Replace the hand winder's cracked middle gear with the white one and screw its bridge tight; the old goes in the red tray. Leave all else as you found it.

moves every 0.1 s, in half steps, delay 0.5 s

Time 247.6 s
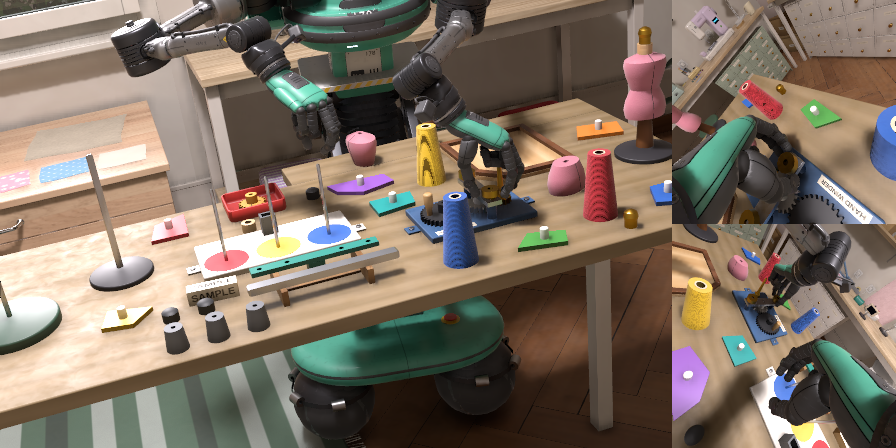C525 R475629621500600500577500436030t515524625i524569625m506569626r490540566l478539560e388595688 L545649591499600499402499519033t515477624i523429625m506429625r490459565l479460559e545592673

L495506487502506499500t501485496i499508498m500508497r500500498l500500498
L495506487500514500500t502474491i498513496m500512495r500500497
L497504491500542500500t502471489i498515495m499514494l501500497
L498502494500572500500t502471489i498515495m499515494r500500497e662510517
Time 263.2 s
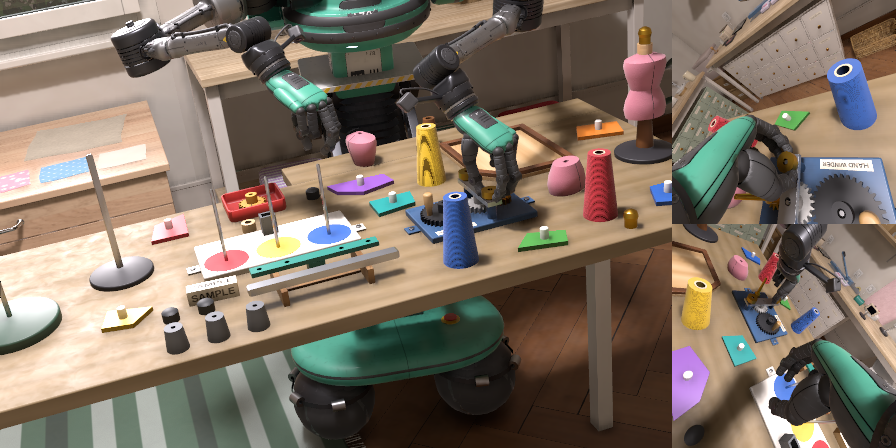C525 R475629621500600500577500436030t515524625i524569625m506569626r490540566l478539560e388595688 L545650591500600500437500578021t516471624i524434625m506436625r490460561l479460555e575594677

L499500496499584503500t501485495i499510497m500509496r499499499
L498500494499582503500l500499499
L498500494499578503500t501484495i498511497m500510496r500498499
L497500492498574501500t501480493i498512496m500512495
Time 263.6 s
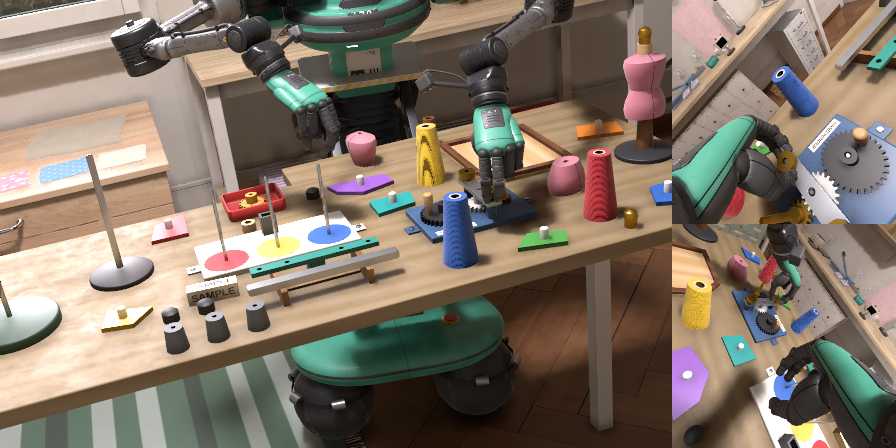C525 R475629621500600500577500436030t515524625i524569625m506569626r490540566l478539560e388595688 L545651591500600501511499599020t516470623i524433625m506435625r491460558l479460553e590593683

L498500488498568501500t502476491i498515495m500514494
L497500491499544503500t502475490
L497500491t502473490i498516495m499515494
hold
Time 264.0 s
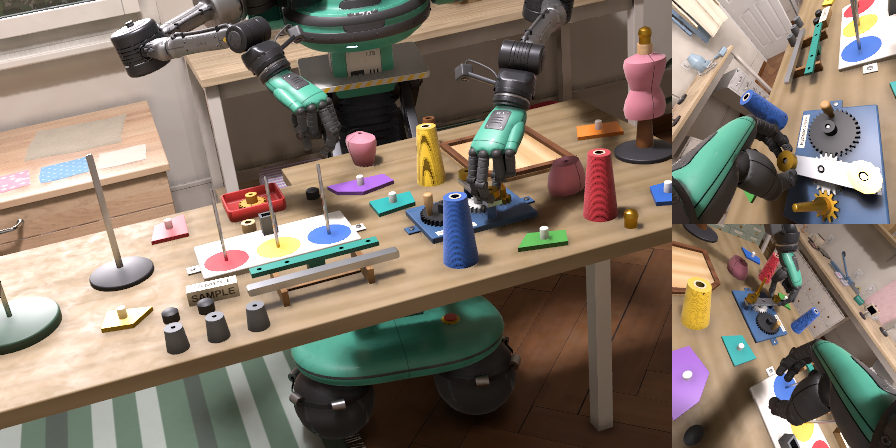C525 R475629621500600500577500436030t515524625i524569625m506569626r490540566l478539560e388595688 L545651591500600501566500575021t515470623i524433625m506435625r490459557l478459552e587596683

hold
L499500492499494498500t502480493i499511497m500510496
L497500492502484499500t501493498i500504499m500504499
L499500496502458499500t500501500i500499500m500499500e600508540
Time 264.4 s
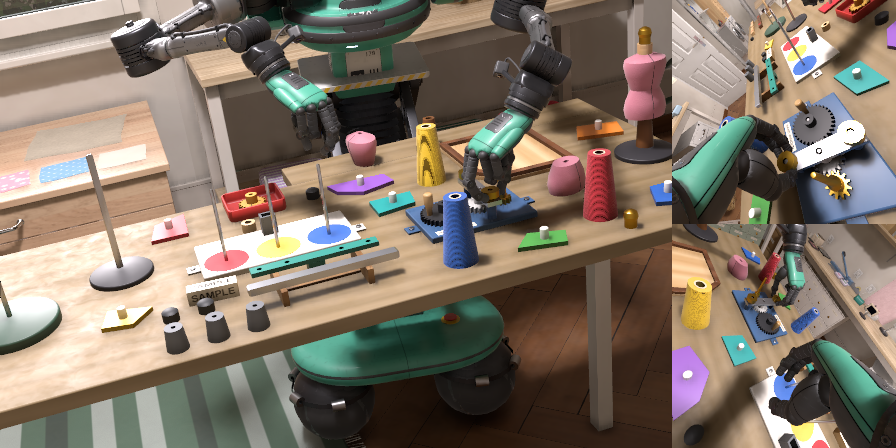C525 R475629621500600500577500436030t515524625i524569625m506569626r490540566l478539560e388595688 L545651591499600500593501538020t515470623i524434625m507435625r490457556l478458551e572595676

L499500498502432499500i499498500m500499500
L498502501501420502500t501501500i499497500m500498500
L497506499501418502500t501502500i500498500m500498499
L495506498503418501500t501503500i500497500m500498499e557492533
